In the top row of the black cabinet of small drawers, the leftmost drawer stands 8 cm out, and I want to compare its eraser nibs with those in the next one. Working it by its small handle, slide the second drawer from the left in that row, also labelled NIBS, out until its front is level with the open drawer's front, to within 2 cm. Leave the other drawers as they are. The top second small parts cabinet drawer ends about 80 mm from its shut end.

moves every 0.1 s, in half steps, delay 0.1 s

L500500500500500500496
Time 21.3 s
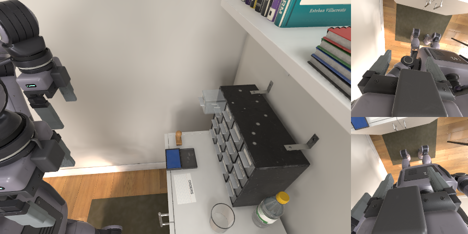C544 R448580285500600500509500400094e422556225 L429582337500600500509500400094e374561367

L511504502495498498500
L531512504487492492489e518516532
L568526512476484485500e541534562
L607538521467478478492e550544569
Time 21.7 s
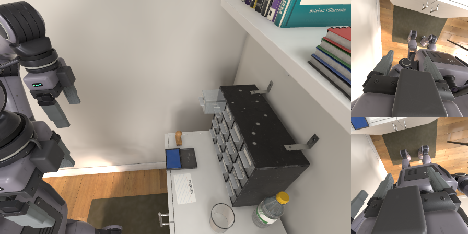C544 R448580285500600500509500400094e422556225 L434583337504600494512493401083e375562369

L629546529462474475500
L632548530461470474493
L629548529463468473500
L626546532465468472492
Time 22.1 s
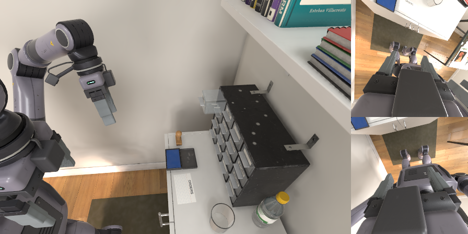C544 R448580285500600500509500400094e422556225 L459593343524593470527465411068e385571382

L622544533467466472500
L618542534468464471493
L613540536469464473500
L609540538471464472492
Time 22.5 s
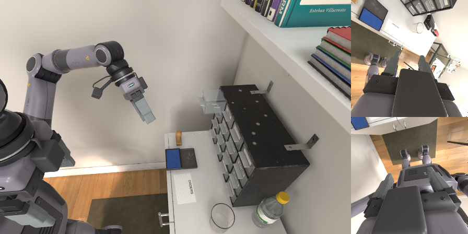C544 R448580285500600500509500400094e422556225 L484602349549577459537439430053e390579389

L605540539473462471500
L599538539474462469495
L594534539474462469500
L589534541474460469500
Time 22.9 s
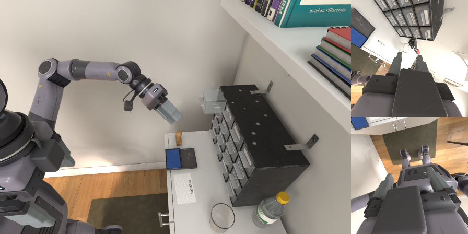C544 R448580285500600500509500400094e422556225 L505610357573557462539420454040e394586393

L585534542476460468500
L580532540480460467500
L575530539480462467500
L570526537481462464500e578444434
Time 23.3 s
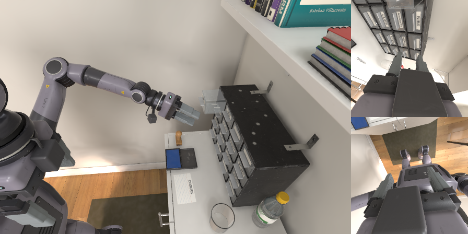C544 R448580286500600500509500400094e422556225 L522617365591534477529407479040e401584391

L562522537482462462500e585474447
L552520539484460461500e580506468
L537516532487468469500e562526489
L523512522491478480500e540528499
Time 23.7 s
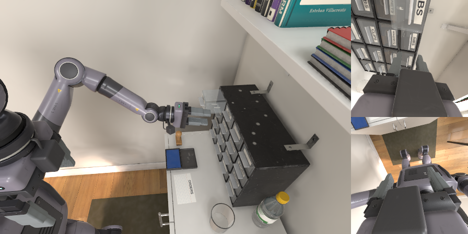C544 R448580285500600500509500400094e422556225 L534622373600507500507400497040e417578381

L510504511496488489500e520518502
L504500505498494494500
hold
hold
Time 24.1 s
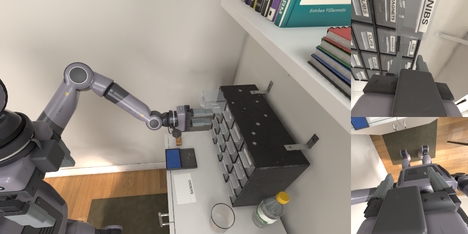C544 R448580285500600500508500400094e422556225 L536623375600500508500400500040e423582381

L504500499500500500488
L521500499e513510500
L540502501500500500478e526524501
L553504505501498502500e532532501
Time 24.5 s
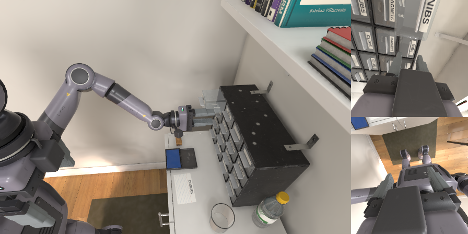C544 R448580285500600500509500400094e422556225 L539623375600500508500400500039e424583381

L553502505e534532499
L544500504e527530499
L533500503e520526502
L522502503498500501500e513520502
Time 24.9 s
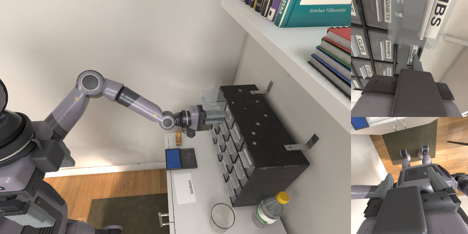C544 R448580285500600500508500400094e422556225 L549623376600501509501400500018e430589381

L513500502e508508499
L506500500
hold
L500500500
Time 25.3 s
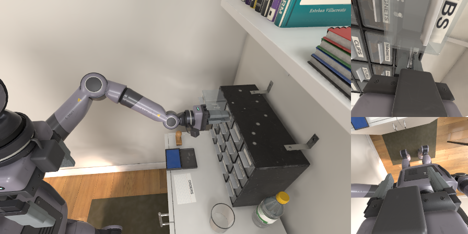C544 R448580285500600500509500400094e422556225 L551623376600501509501400500018e432592381

L500500500500500500482
hold
hold
hold
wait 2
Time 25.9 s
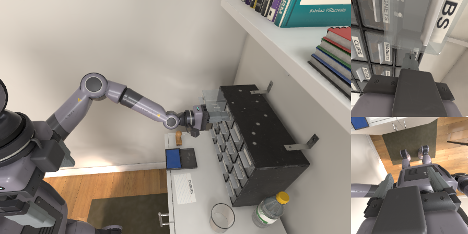C544 R448580285500600500508500400094e422556225 L551623376600501509501400500003e432592381

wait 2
L489500500
L478500499
L465500497
L454500497
L448500497
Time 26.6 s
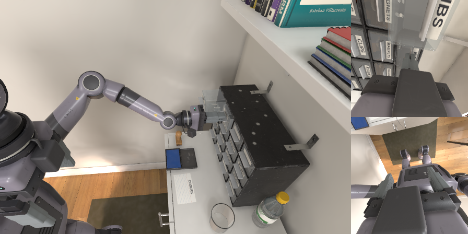C544 R448580285500600500509500400094e422556225 L547623376600501509501400500003e430591382

L446500498
L448500497
L455500499
L468500499
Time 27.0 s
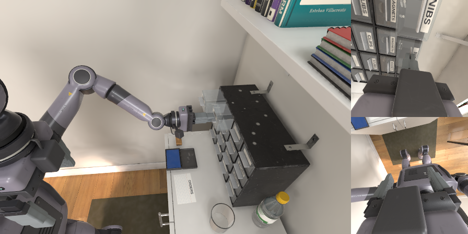C544 R448580285500600500508500400094e422556225 L537623375600501509501400501003e421588386

L479500501
L488500502
hold
hold
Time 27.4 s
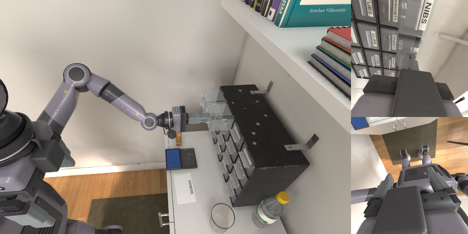C544 R448580285500600500509500400094e422556225 L531623374600501509501400501003e417588388

hold
L501500504500500500515
hold
hold
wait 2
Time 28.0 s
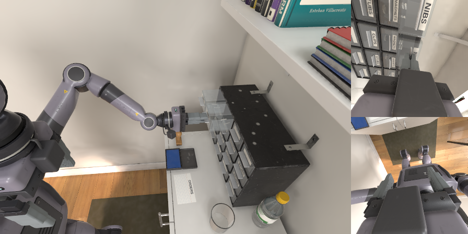C544 R448580285500600500509500400094e422556225 L531623375600501510501400501017e417588388

hold
L492500496500500500511
L476500498
L453500498502500499522e458506519
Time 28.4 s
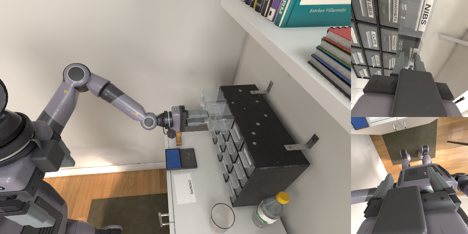C544 R448580285500600500509500400094e422556225 L531623374600501509501400501029e416588389

L434500498e441508525
L422500496500500500509e429510527
L420498495e424510525
L428500494e433512520
